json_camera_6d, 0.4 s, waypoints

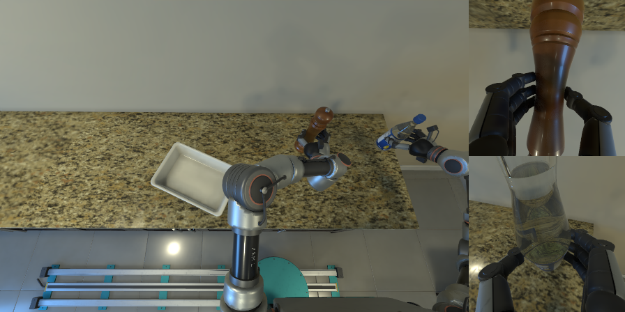R 686 -82 914, -28 -47 84, 94 -31 14, 57, tips 0 -39 145, 23 33 147, 0 35 147, -23 34 147. L 321 -93 886, 13 -70 70, -99 -13 5, 38, tips 0 33 145, 23 -25 147, 0 -22 146, -23 -20 146. Base. Camera 1020, 1 -40 -92
{"right": {"position": [0.686, -0.082, 0.914], "rotation": [-0.192, -0.828, -0.527, 0.939, -0.311, 0.145], "gripper": 0.057, "thumb": [0.000, -0.039, 0.145], "index": [0.023, 0.033, 0.147], "middle": [0.000, 0.035, 0.147], "ring": [-0.023, 0.034, 0.147]}, "left": {"position": [0.321, -0.093, 0.886], "rotation": [-0.053, 0.699, 0.713, -0.991, -0.127, 0.050], "gripper": 0.038, "thumb": [0.000, 0.033, 0.145], "index": [0.023, -0.025, 0.147], "middle": [0.000, -0.022, 0.146], "ring": [-0.023, -0.020, 0.146]}, "base": [0.000, 0.000, 0.000]}

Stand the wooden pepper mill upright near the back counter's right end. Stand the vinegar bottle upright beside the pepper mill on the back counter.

{"right": {"position": [0.608, -0.161, 1.014], "rotation": [-0.192, -0.825, -0.532, 0.939, -0.312, 0.146], "gripper": 0.042, "thumb": [0.000, -0.007, 0.135], "index": [0.023, 0.015, 0.143], "middle": [0.000, 0.015, 0.143], "ring": [-0.023, 0.015, 0.143]}, "left": {"position": [0.344, -0.177, 0.995], "rotation": [-0.104, 0.693, 0.713, -0.959, -0.259, 0.112], "gripper": 0.023, "thumb": [0.000, 0.001, 0.133], "index": [0.023, -0.007, 0.141], "middle": [0.000, -0.004, 0.140], "ring": [-0.023, -0.005, 0.141]}, "base": [0.000, 0.000, 0.000]}
